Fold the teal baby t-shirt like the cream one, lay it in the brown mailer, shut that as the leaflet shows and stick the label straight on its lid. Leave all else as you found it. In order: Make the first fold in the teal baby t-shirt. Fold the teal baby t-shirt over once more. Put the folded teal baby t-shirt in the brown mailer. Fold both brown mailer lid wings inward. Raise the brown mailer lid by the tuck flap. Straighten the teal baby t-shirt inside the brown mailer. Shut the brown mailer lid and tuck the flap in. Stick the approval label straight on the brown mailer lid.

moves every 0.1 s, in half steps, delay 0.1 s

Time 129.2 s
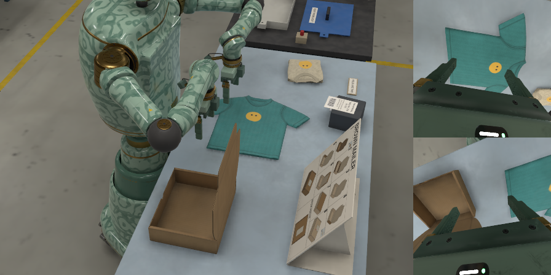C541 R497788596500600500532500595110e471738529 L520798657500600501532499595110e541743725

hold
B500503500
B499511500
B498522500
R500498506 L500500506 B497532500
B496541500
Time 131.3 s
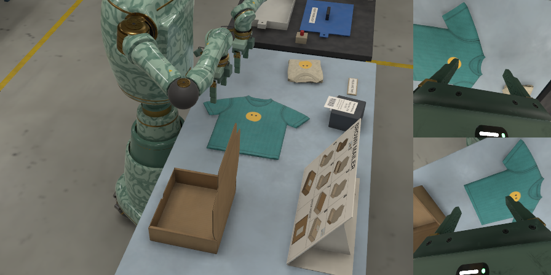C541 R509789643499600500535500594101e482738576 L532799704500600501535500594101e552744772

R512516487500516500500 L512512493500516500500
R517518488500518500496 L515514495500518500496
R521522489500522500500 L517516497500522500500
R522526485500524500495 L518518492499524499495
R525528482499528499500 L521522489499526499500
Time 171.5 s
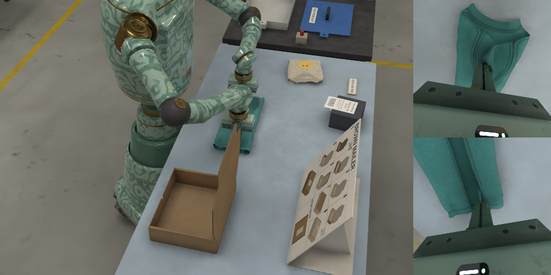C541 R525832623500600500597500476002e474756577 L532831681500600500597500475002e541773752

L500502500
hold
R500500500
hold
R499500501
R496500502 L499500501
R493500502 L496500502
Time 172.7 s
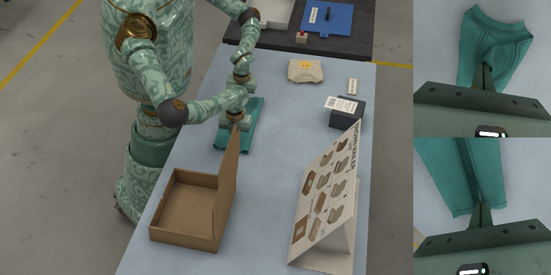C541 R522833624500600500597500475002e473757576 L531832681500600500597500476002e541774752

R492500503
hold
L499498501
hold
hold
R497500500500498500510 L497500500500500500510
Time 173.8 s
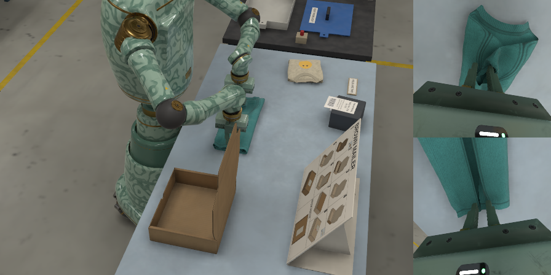C541 R519833625500600500597500476018e471757575 L529832682500600500597500476022e541774752

R492498503 L489500503
R493496502 L485498505
R493496502 L482498505e494508503
R492494503 L480498503
R492494503 L479496505
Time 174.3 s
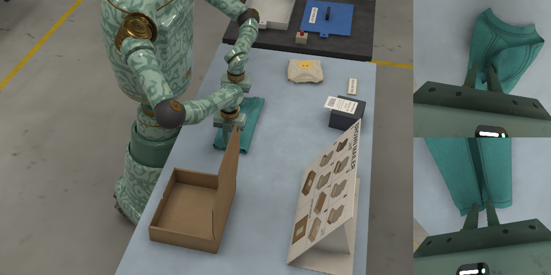C541 R517832625500600500597500476018e470756575 L525832682500600500597500476022e540776752

R493492502 L480496506
R494492500 L485496505
R496490499500500500505 L487494505500500500505
R496486496 L492486506
R496478493500500500505 L495480511
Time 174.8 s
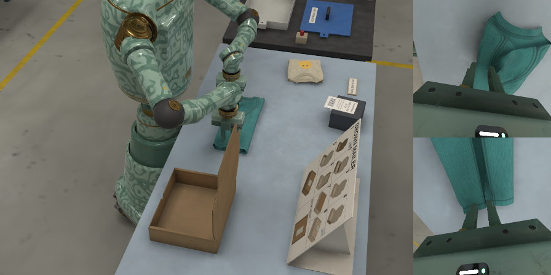C541 R516829625500600500597500476023e469755574 L521830684500600500597500476027e540775753

R495470487 L499470518
R495466485500500500504 L504462523500500500505
R492464482 L504458523
R492466482500500500503 L504462523
R495472485 L502470518
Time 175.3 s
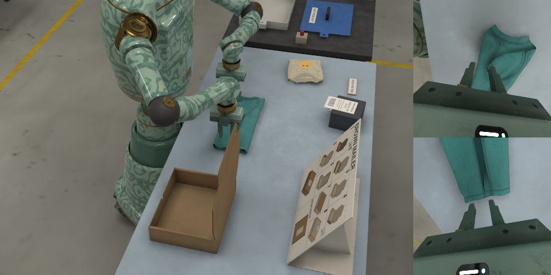C541 R515821621501600500597499476033e466750570 L521821689500600500597499476032e545769757

R495482490 L502478513
R498490496 L502488507
L500496503500500500503
hold
hold
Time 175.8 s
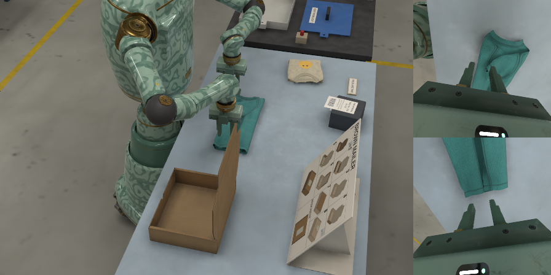C541 R514818620500600500597500475033e465748569 L522818691500600500597500476035e546766759

L500500500
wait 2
R497498500 L499500499500498500500
R496496499 L500500497500496500500
R494492497 L501500493500492500500
R493490496 L501502490500488500500
R490488493 L501504487500484500500
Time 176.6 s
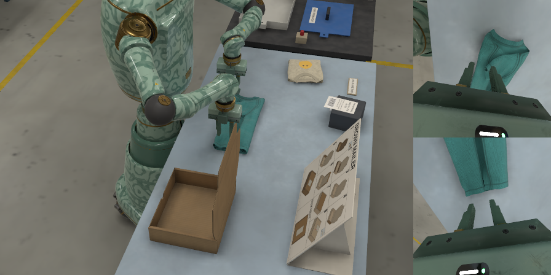C541 R513817619500600500597500475033e464747569 L522818690500600500598500481035e546766757

R487486493500500500503 L501504484500482500500
R486482492 L501504482500478500500e497508483
R486480492 L502506480500474500500
R483478492500502500500 L502506477500472500500
R481476491 L503506476500470500500
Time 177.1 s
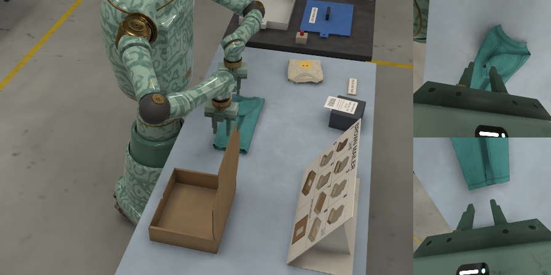C541 R510813617501600500597499475036e459745567 L523820684500600500600500503035e545767752

R480476489 L502506474499466501500
R478474488 L503508473499464501500
R478472488 L505508472500464500500
R478472488501502501500 L505508472500464500503
R478472488 L503508470499464499500
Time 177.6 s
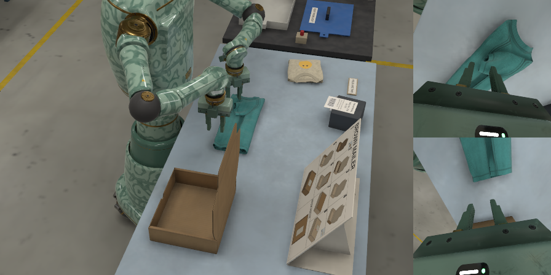C541 R504806614501600500597500474036e452740564 L524822677500600500594500535038e545767746

R477472487 L503508470499462499500e491508475
R476472488 L503508470500460500500
R476472488499502501500 L503508470500462500500
R477472487 L503508470500462500500
R478472488 L503508470500462500500
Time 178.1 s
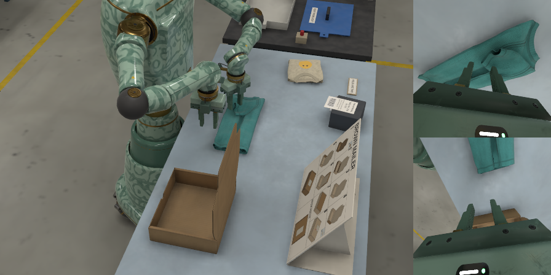C541 R498798610500600500596500473036e444736563 L525825669500600501575500566038e543768738

R478472488 L505508472500464500500
R478472488500502500503 L503506473499466499500
R480474489 L502506474497468500500
R481476491 L503506476499468501500
R483478492 L503506476500470500500
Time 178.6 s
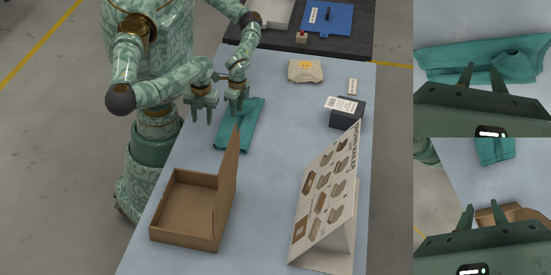C541 R493791607500600500596500472039e436732562 L526827661500600500551500586038e541768732

R484480491 L504506479500474500500
R486482492 L501506482500476500500
R487484493 L501504484500478500500
R489486495 L501502487499484499500
R490490496 L502502489499488499503
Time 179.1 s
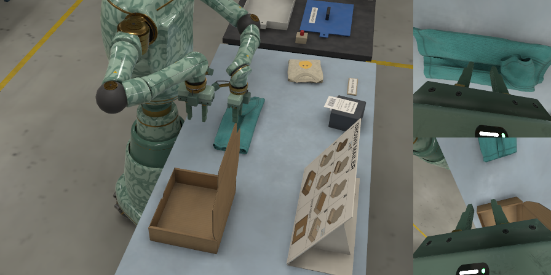C541 R489787605500600500596500472039e431730562 L527828657500600500531500595038e539768727

R494492497500502500500 L501502493500490500500
L500500497500494500500
R499498499 L499500499
hold
hold
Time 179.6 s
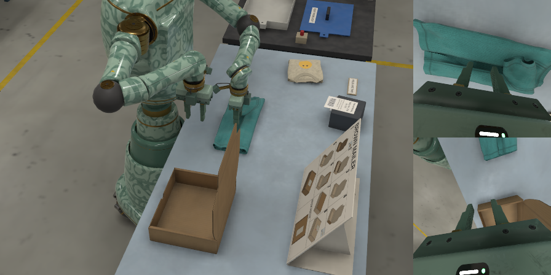C541 R489786605500600500596500471039e429730563 L527829655500600500527500596041e538768726

L500498500
B500499500
B500493500
B501482500
B502471500
B503463501
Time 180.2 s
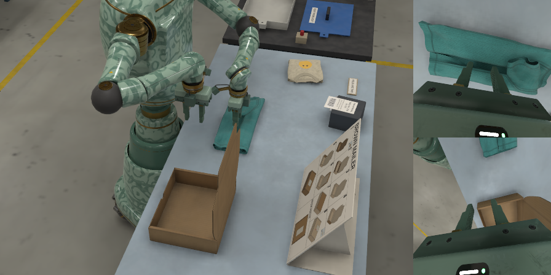C541 R487785598500600500596500471039e428730556 L526828649500600500527500596041e537768719

B503459501
B503459501
L500500503500498500500 B502465500
B501474500
B501486500
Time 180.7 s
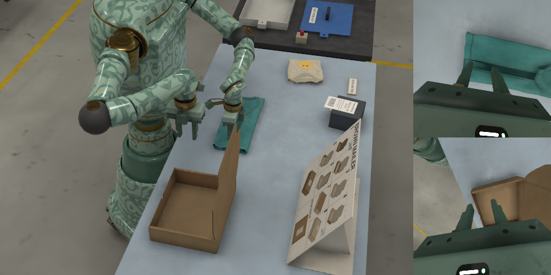C541 R482786579500600501596500471039e423730537 L521829630500600500526499597041e532768701

hold
hold
hold
hold
hold
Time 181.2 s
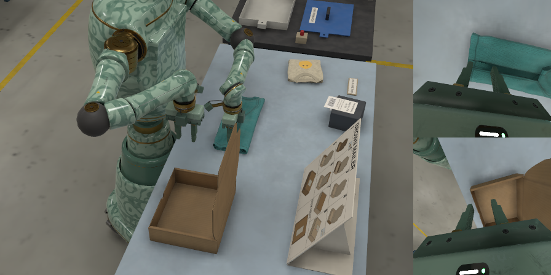C541 R482786578500600500596500472039e423730536 L521829629500600500526500597041e531768700

hold
R500498503
hold
hold
hold
L500502500
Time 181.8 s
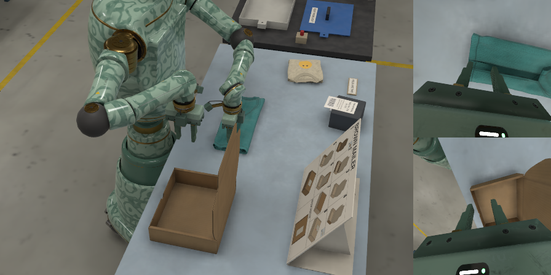C541 R482786579500600500596500472039e423730536 L521829629500600500526500597041e531768700

L500508500
L499514501
L499520501
L500522500
L500524500
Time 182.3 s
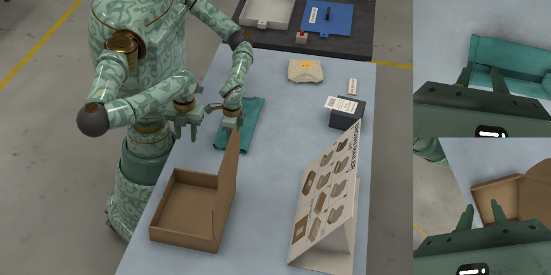C541 R482786579500600500596500472039e423730536 L520833629500600500526500597041e530770700

L499524501
L499524501
L500520500
L499516501
hold
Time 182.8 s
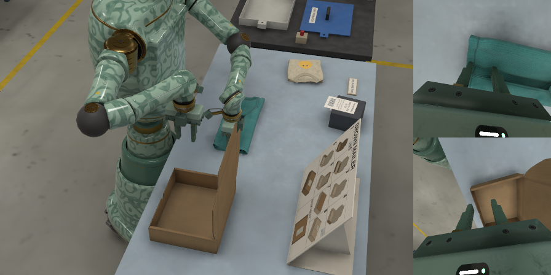C541 R482785579500600500596500472039e423730536 L520837629500600500526500597041e528773700

L499510501
L499506501
hold
hold
L499504501
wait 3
